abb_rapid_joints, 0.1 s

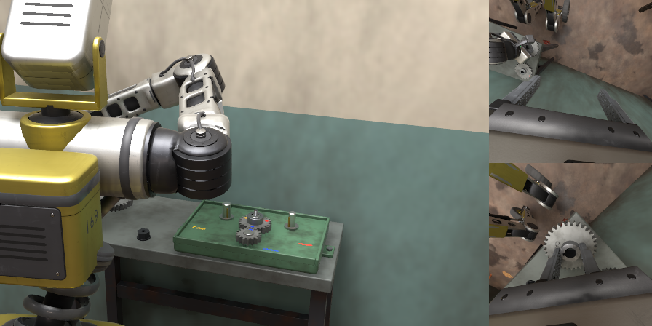R joints 105 -7 -111 95 -76 67 -42, 325 99 830, 0 0 -100, 66 75 0, 35. L joints -7 127 39 99 133 -107 32, 329 321 1155, 0 0 -100, 0 100 0, 110. Torso joints 327. Base. Camera -748 -353 1385, 93 8 -35, 10 -99 4
T_ROB_R: MoveAbsJ [104.7,-6.8,-110.8,95.2,-76.4,66.9,-41.9], vmax, fine, tool0;
T_ROB_R: g_MoveTo 34.6;
T_ROB_L: MoveAbsJ [-7.2,127.3,38.6,99.4,133.4,-106.9,31.7], vmax, fine, tool0;
T_ROB_L: g_MoveTo 110.0;
Set_torso [327.0];
Set_base [0.0,0.0,0.0];

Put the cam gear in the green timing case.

T_ROB_R: MoveAbsJ [108.8,-5.4,-108.5,96.2,-72.3,68.8,-40.2], vmax, fine, tool0;
T_ROB_R: g_MoveTo 23.5;
T_ROB_L: MoveAbsJ [-7.2,127.3,38.6,99.4,133.5,-107.0,31.7], vmax, fine, tool0;
Set_base [-0.1,0.0,0.0];
